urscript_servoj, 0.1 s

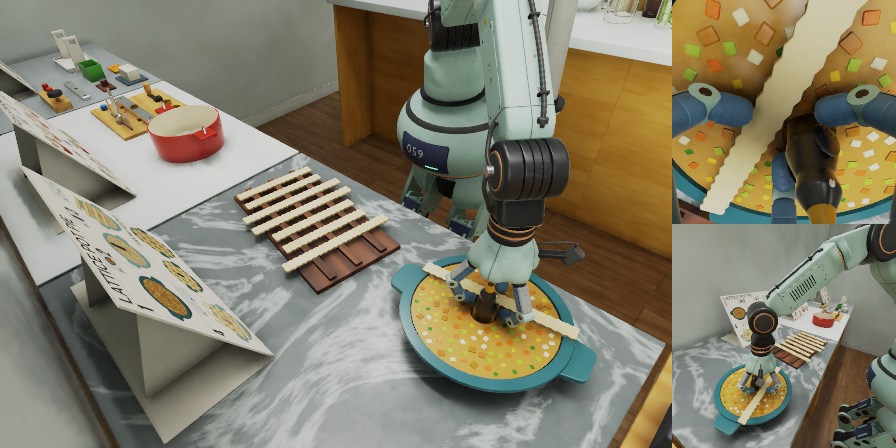R joints -43 48 79 -7 48 40, 423 406 53, 0 0 -100, 99 12 0, 44, tips 0 -30 132, 26 15 133, -26 15 133. Torso joints 286. Base. Camera 872 581 597, -49 -59 -64, -73 68 -7
servoj([-0.7436, 0.8298, 1.3827, -0.1178, 0.8437, 0.6986])
rq_move(175)
set_thumb([0.000, -0.030, 0.132])
set_index([0.026, 0.015, 0.133])
set_middle([-0.026, 0.015, 0.133])
set_torso([0.286])
set_base([0.000, 0.000, 0.0000])

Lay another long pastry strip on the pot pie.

servoj([-0.7445, 0.8207, 1.3842, -0.1175, 0.8512, 0.6983])
set_middle([-0.026, 0.015, 0.132])
